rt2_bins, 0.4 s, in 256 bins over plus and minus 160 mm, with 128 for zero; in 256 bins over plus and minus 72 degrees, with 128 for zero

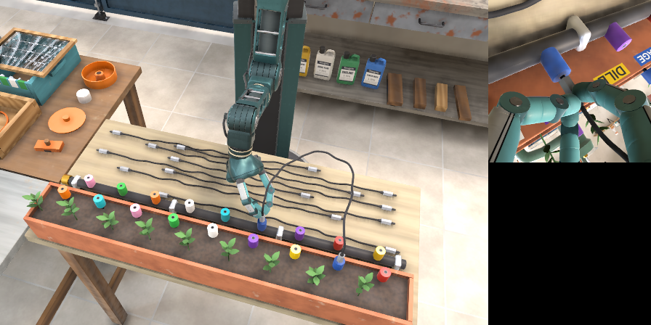R 545 -41 90, 71 35 -62, 40 52 75, 1, tips 0 3 142, 10 6 151, -10 6 151. Base. Camera 1106 -78 982, -63 0 -78, 0 100 0

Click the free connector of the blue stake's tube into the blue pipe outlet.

0 128 128 126 128 128 128 168 128 128 128 128 128 128 128 128 128 128 128 128
